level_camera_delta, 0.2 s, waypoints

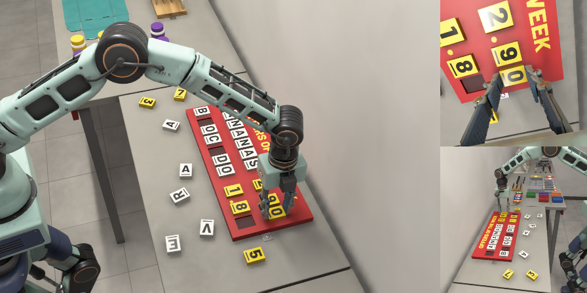R 139 964 687, 1 100 -1, 96 -1 28, 43. Base. Camera 1007, 0 73 68, 100 0 0

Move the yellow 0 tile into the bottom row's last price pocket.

R500494500500500500491 B500500500
